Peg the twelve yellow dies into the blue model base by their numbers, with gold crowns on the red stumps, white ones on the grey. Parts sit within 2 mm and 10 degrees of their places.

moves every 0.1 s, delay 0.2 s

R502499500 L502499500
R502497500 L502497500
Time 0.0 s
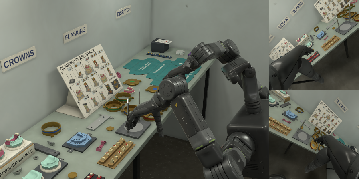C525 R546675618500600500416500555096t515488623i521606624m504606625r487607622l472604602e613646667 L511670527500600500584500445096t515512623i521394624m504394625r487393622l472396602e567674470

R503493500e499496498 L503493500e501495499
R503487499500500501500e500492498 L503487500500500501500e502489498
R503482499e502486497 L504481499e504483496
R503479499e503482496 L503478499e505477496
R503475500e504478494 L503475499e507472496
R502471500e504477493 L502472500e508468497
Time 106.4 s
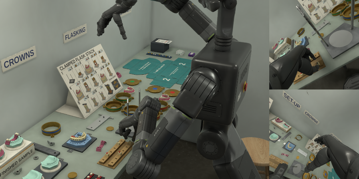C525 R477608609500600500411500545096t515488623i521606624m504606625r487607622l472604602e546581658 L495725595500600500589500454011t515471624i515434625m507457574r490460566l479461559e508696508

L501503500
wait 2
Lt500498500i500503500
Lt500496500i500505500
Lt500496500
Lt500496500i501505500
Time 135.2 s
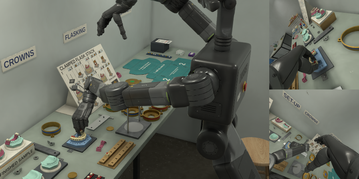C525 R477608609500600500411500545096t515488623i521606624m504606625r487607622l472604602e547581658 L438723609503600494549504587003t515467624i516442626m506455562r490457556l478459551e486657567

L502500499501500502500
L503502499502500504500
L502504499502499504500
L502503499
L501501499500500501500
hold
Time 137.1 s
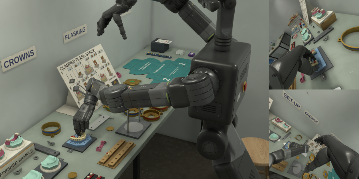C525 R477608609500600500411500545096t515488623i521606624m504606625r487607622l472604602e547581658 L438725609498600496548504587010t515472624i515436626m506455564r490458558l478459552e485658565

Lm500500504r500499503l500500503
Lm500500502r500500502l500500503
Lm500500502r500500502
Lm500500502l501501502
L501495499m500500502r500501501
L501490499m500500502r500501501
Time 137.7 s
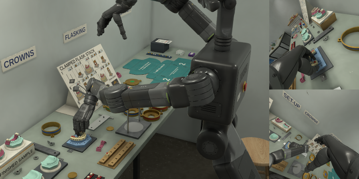C525 R477608609500600500411500545096t515488623i521606624m504606625r487607622l472604602e547581658 L438725609498600496548504587011t515472624i515434626m506456571r490458564l478461558e485658565

L502484498m500500502
L505478496500501500500r500501501
L510479490500507500500
L516486482500516500500
L522494475501524500500e482496445
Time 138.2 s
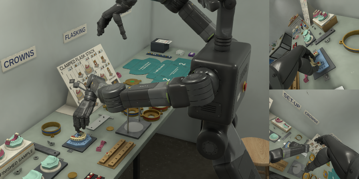C525 R477608609500600500411500545096t515488623i521606624m504606625r487607622l472604602e547581658 L439718608498600496549504587011t515472624i515434626m506456574r490460566l479461559e483656562

L525497471501533499500e484493437
L527499470501541499500e488490433
L529500469500546498500e494490429
L531501468500549498500e499485428
L531500468500549498500
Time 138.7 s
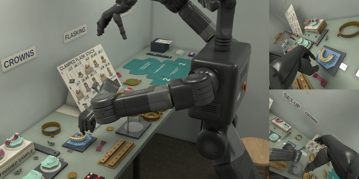C525 R477608609500600500411500545096t515488623i521606624m504606625r487607622l472604602e547581658 L449716595497600498586503551011t515472624i515434626m506456574r490460566l479461559e475653535

L531501469501548498500
L531501468500546498500
L531502468500542499500e523484436
L527504473500529499500e521489452
L521506479500515499500e516495469
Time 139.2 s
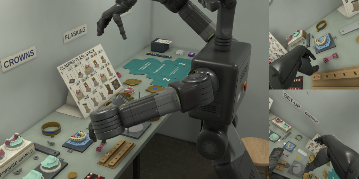C525 R477608609500600500411500545096t515488623i521606624m504606625r487607622l472604602e547581658 L464717579499600500596501474011t515472624i515434626m506456574r490460566l479461559e479646500

L513507489500505499500
L505506496
hold
L500501500500500500500
hold
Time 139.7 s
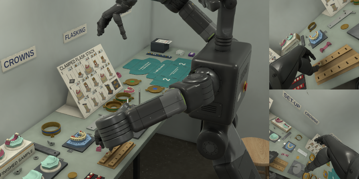C525 R477608609500600500411500545096t515488623i521606624m504606625r487607622l472604602e547581658 L471720572500600500589500455011t515472624i515434626m506456574r490460566l479461559e485644486

hold
hold
hold
hold
hold
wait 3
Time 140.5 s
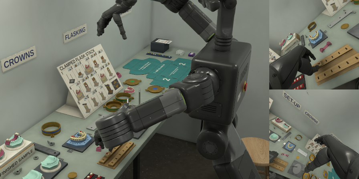C525 R477608609500600500411500545096t515488623i521606624m504606625r487607622l472604602e547581658 L470720572500600500589500454011t515472624i515434626m506456574r490460566l479461559e485644486

L501498501
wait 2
L502499501
hold
L502502501
L501507501
L501513501
L501517500
L502517500
L502511501
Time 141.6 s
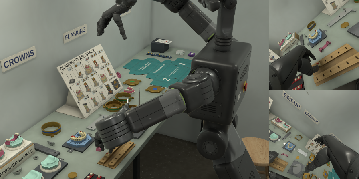C525 R477608609500600500411500545096t515488623i521606624m504606625r487607622l472604602e547581658 L470724572500600500589500455011t515472624i515434626m506456574r490460566l479461559e485646487

L502505501
hold
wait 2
Lt500495500i500507500
hold
Li501507499
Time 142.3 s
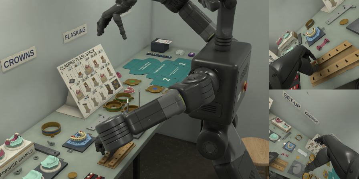C525 R477608609500600500411500545096t515488623i521606624m504606625r487607622l472604602e547581658 L471728572500600500589500454011t515472624i515434626m506456574r490460566l479461559e485648488

Lt500496500i501508499
Lt501498500i501505499
Lt501493498i501508498m500500498r500500499l500499499
Lt501489496i502511496m500500497r500500497l501500497
Lt501488496i502511496m500500497
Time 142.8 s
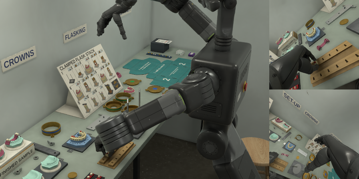C525 R477608609500600500411500545096t515488623i521606624m504606625r487607622l472604602e547581658 L471728572500600500589500454004t515468625i516441626m506456574r490460566l479461559e485648488

Lt501487496i502513496m500500497r500500497l501499497
Lm500500497r500500497l501499497
Lm500500497
Lm500500497r500500497l500500498
L501497500
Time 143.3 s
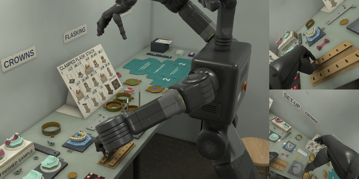C525 R477608609500600500411500545096t515488623i521606624m504606625r487607622l472604602e547581658 L471728572500600500589500454003t515467624i516442626m506456570r490460562l479460555e485648488

L501494500m500500497r500499497l500500498
L500486501499499500500
L499476503499497500500
L492469511499489501500t501488497m500500497r500499498l500499499e490489513
L482470521499475501500e481495534
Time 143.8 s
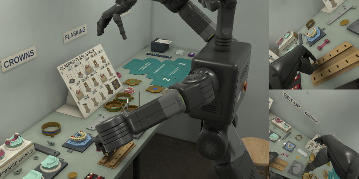C525 R477608609500600500411500545096t515488623i521606624m504606625r487607622l472604602e547581658 L470726572500600500589500455003t515467624i516443626m507456566r490459558l479460552e485648488

L472476532499462501500e474501558
L468485537498454500500i502512496m500499499r499499499l500499499e476509572
L467492539497451500500e482511578
L467495538497450499500e490513580
L469496536498451500500e497511577
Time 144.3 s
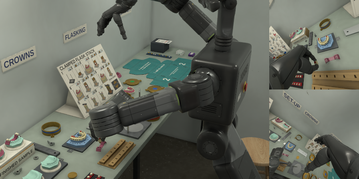C525 R477608609500600501411500545096t515488623i521606624m504606625r487607622l472604602e547581658 L460714582500600498600500498003t515468624i516443626m507456563r490458556l478459551e476646506

L471496533498455500500
L474496531498460500500
L477497527499467499500
L480499522499475499500
L480500520499479500500
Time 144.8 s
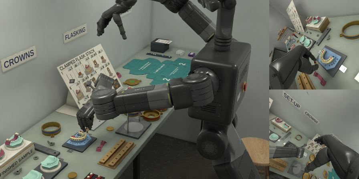C525 R477608609500600501411500545096t515488623i521606624m504606625r487607622l472604602e547581658 L445713599504600496572500570003t515468624i516443626m507455563r490458556l478458551e476651543

L483504518499483500500
L486512515500489501500
L491516509500495501500
L496513503
L499506500
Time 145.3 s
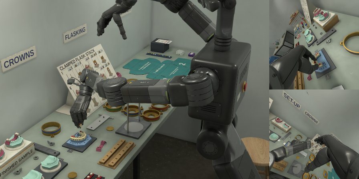C525 R477608609500600500411500545096t515488623i521606624m504606625r487607622l472604602e547581658 L436715610508600496544500590003t515468624i516443626m507455563r490458556l478458551e485652568

Lt502487496r500499500
hold
hold
L501499499
L501499499
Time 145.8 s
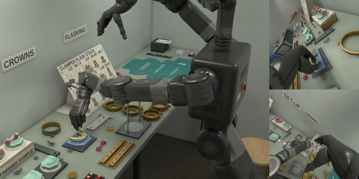C525 R477608609500600500411500545096t515488623i521606624m504606625r487607622l472604602e547581658 L435719611507600496543500590003t515467624i516443626m507455563r490457556l478458551e489653574

hold
hold
L501499498
hold
hold
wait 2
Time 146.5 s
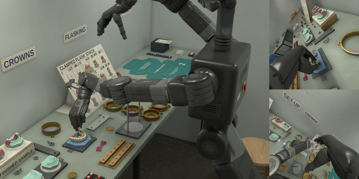C525 R477608609500600500411500545096t515488623i521606624m504606625r487607622l472604602e547581658 L435719610507600496543500590003t515467624i516442626m507455563r490457556l478458551e488653573

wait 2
L502500499499499502500
L502502499498498504500
L503503499
L502503499
L501503499
L501504499
L502504499500500501500
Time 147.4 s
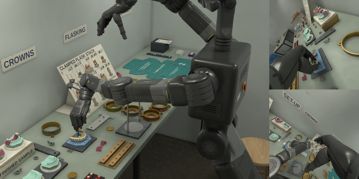C525 R477608609500600500411500545096t515488623i521606624m504606625r487607622l472604602e547581658 L435720610503600495541503591003t515467624i516442626m507455563r490457556l478458551e489654574

L502503499500500502500
L502501499
hold
hold
L502501499502500502500
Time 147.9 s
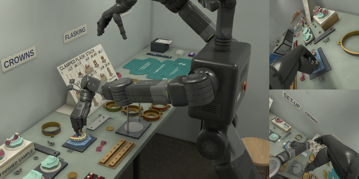C525 R477608609500600500411500545096t515488623i521606624m504606625r487607622l472604602e547581658 L435723610502600495541504591003t515467624i516443626m507455563r490457556l478458551e490655574

L502503498503500504500
L502503498502500504500
L502502499
L502501499500500501500
hold
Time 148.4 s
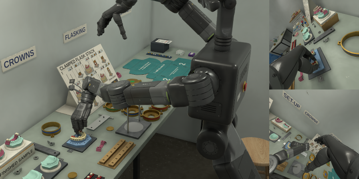C525 R477608609500600500411500545096t515488623i521606624m504606625r487607622l472604602e547581658 L435724610498600497541503591003t515467624i516443626m507455563r490457556l478458551e488657570

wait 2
Lt501494498i501506498
Lt499500500i500499500
Lt500501500
Lt500501500i500498500
Lt500502500i500498500
Lt500502500i499497500
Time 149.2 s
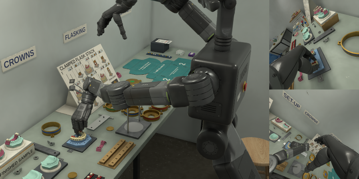C525 R477608609500600500411500545096t515488623i521606624m504606625r487607622l472604602e547581658 L435724610497600497541503591006t515469625i516441626m507455563r490457556l478458551e488657569

Lt500506500i499493500m500502503r500500503l500501503
Lt500504500m500501504r500501504
Lt500501500i500496499m500501508r500503505l501502506
Lt500498500i500499499m500499505r500502505l501501503
Lm500500503r500500504
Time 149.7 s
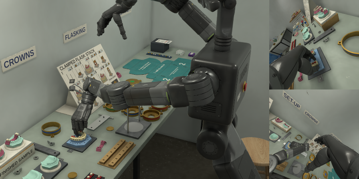C525 R477608609500600500411500545096t515488623i521606624m504606625r487607622l472604602e547581658 L435724610497600497541504591013t515474625i515435626m507456565r490458558l478459553e488657569

Lm500500502r500499503l500500502
Li500501500r500500502
Lm499500502r500500502
L501497500m499500502l500500502
L501494500m500500502r500500501
L501487500m500500502
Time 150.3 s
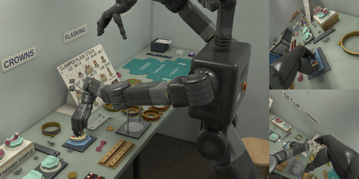C525 R477608609500600500411500545096t515488623i521606624m504606625r487607622l472604602e547581658 L435724610497600497541504591011t515472625i515434625m507456571r490459565l478461558e488657569

L502479499l501500501e493489493
L506475496e488487486
L513477491
L517485488
L516491489
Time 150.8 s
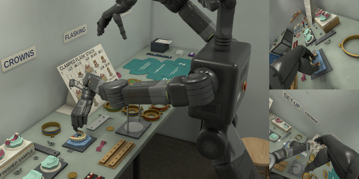C525 R477608609500600500411500545096t515488623i521606624m504606625r487607622l472604602e547581658 L436717610497600497541504591011t515472625i515435625m506457574r490459566l479461560e485653566

L511495493
L506498497
hold
hold
hold
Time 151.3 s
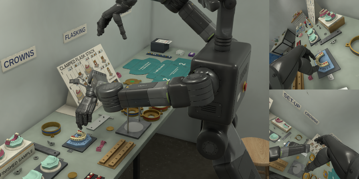C525 R477608609500600500411500545096t515488623i521606624m504606625r487607622l472604602e547581658 L442713605497600498541503591011t515472625i515435625m506457574r490459566l479461560e480653558

hold
hold
hold
L501499501
hold
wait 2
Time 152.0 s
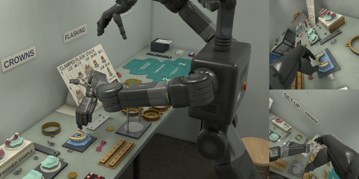C525 R477608609500600500411500545096t515488623i521606624m504606625r487607622l472604602e547581658 L442714606497600497541503591011t515472625i515435625m506457574r490459566l479461560e481653558

Lt500501500i500498501
Lt500509501i499488502
Lt499523502i499476502
Lt500531500i500466498
Lt500531497i500473497
Li501483496
hold
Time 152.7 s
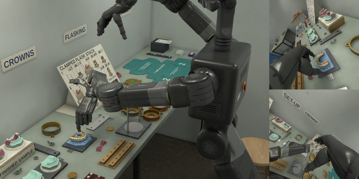C525 R477608609500600500411500545096t515488623i521606624m504606625r487607622l472604602e547581658 L442714606497600497541503591043t515492627i514411627m506457574r490459566l479461560e481653558

Lt500504499
hold
hold
hold
hold
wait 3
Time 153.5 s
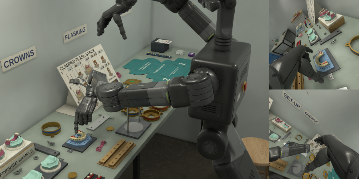C525 R477608609500600500411500545096t515488623i521606624m504606625r487607622l472604602e547581658 L442714606497600497541503591072t515512623i515394623m506457574r490459566l479461560e481653558

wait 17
L502499500i500502501
L507499497500502500500t500494502i499512502
L512499494500508500500t500489501i499518498
L517498490501522500500t500489501i500515497e487491468
L522498488501536500500t500489499i500510490e484484456
L523498486500546499500t500491496i501510485e485482450
L523500487500551499500t500489490i501511487e489484448
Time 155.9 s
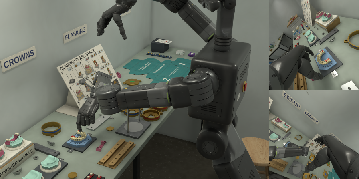C525 R477608609500600500411500545096t515488623i521606624m504606625r487607622l472604602e547581658 L446713604497600499557503582051t515501624i515413622m506457574r490459566l479461560e478653552

L520499489500552499500t501488483i502510492e494488449
L520499490500552499500t501490486i502510498e498491446
L519499491500552499500t501489491i501511499e501490445
L519499491500553499500t501490497i501512500e504487445
L519498491500552499500t501489499i500505500e508487448
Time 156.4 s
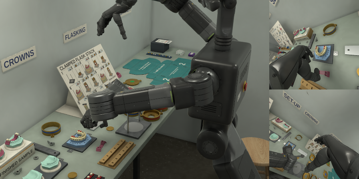C525 R477608609500600500411500545096t515488623i521606624m504606625r487607622l472604602e547581658 L456714598498600501599502510026t516484608i517429608m506457574r490459566l479461560e473645527

L519498490499552500500t501491500i501504500e510485451
L519499490499552500500i500502500e511483457
L519499491500552499500t500495500i500501500e510479466
L517498492500547499500t499503499i500504499l500500499
L515498493500543499500t500502500i500501500l500501500
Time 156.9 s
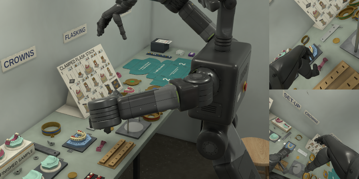C525 R477608609500600501411500545096t515488623i521606624m504606625r487607622l472604602e546581658 L465714592499600500571501429008t518470607i518438608m506457574r490459566l479461560e477639503

L513499494500538500500t500498500
L512500494500532500500t500498499i500501499l501500500
L513502494500528500500t500498500i500499500l500499500
L514503493499526500500i500501500e500497500
L513508494500523500500t501497499i501503499m500500499r500500499l500500499e501515495
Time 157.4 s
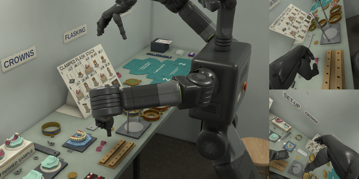C525 R477608609500600500411500545096t515488623i521606624m504606625r487607622l472604602e547581658 L472714589501600500512500401006t517469606i518440607m506457574r490459566l479461560e478627498

Re500499500 L512523494500516500500t500499500i500500501m500500501r500501500l500501500e501530494
L508535496500508500500t500498500i500499500m500500501e500535500
L505539498m500500501r500500501l500500501e499530504
L503532501e498521508
L502521501
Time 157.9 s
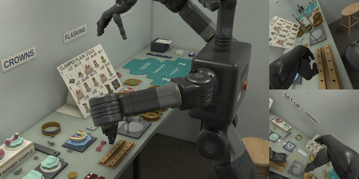C525 R477608609500600500411500545096t515488623i521606624m504606625r487607622l472604602e547581658 L477724586501600500485500401004t517467606i518440608m506457574r490460566l478461559e478633497

L502512501
L501505500
L501503500
hold
hold
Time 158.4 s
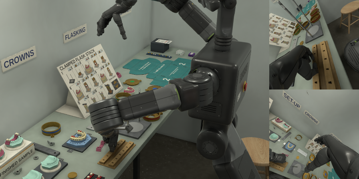C525 R477608609500600500411500545096t515488623i521606624m504606625r487607622l472604602e547581658 L477733586501600500485500401003t517466606i518439607m506457574r490460566l478461560e478640500

Lt500501500i499500501
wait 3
Li499499502
hold
hold
Li499498502
Ri498500500m500487500r500495501
Ri496500500m500461491r500472499l501485506
Ri495500500m501443468r501440477l505454502
Rm502453453r502441452l507437478
